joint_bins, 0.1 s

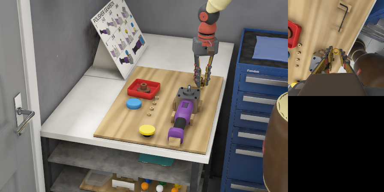R joints 22 13 17 117 0 33 47, 461 -176 93, 0 -1 -100, -94 -35 0, 21. Torso joints 254. Base. Camera 385 1549 943, 15 -87 -48, -98 -19 2

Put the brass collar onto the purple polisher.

122 125 125 127 128 136 103 0 128 128 128 128
